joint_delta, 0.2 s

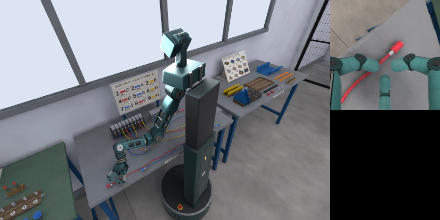R joints -72 24 81 34 -94 55, 189 525 30, 17 54 -83, 95 13 28, 22, tips 0 -19 136, 16 9 137, -17 10 136. Torso joints 717. Base. Camera -491 653 1030, 57 -55 -62, -73 -68 -8

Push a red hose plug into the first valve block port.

R501515470501509487500t500500501i500500499m499500501 B500500500
